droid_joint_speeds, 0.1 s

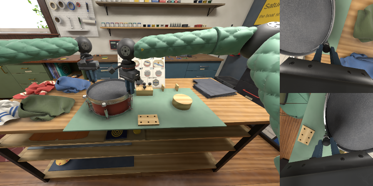R joints 115 24 -96 114 -68 85 -49, 597 64 154, 0 -1 -100, 68 73 -1, 24. L joints 119 56 -108 107 107 -92 48, 731 330 157, -1 0 -100, 0 100 0, 24. Torso joints 483. Base. Head 1 32. Camera 151 5 423, 84 1 -54, 2 -100 0

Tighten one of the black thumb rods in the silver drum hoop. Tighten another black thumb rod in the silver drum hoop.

[0.00, 0.00, 0.00, 0.00, 0.00, 0.00, 0.00, 1.00, 0.00, 0.00, 0.00, 0.00, 0.00, 0.00, 0.00, 1.00, 0.000, 0.000, 0.000, 0.00, 0.00, 0.00]
